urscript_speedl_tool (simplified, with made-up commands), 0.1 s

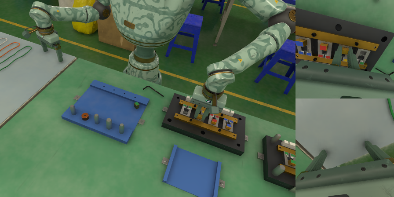R -411 630 851, 0 100 0, -80 0 60, 110. L 266 586 482, 0 100 0, -93 -1 36, 17. Base. Camera 644, 8 73 68, 99 -11 0

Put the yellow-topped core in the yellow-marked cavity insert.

right: speedl(in_tool([0.000, 0.000, 0.000, 0.00, 0.00, 0.00]), a=5)
right: rq_move(0)
left: speedl(in_tool([0.000, 0.000, 0.000, 0.00, 0.00, 0.00]), a=5)
left: rq_move(186)
set_base([0.000, 0.000, 0.00])
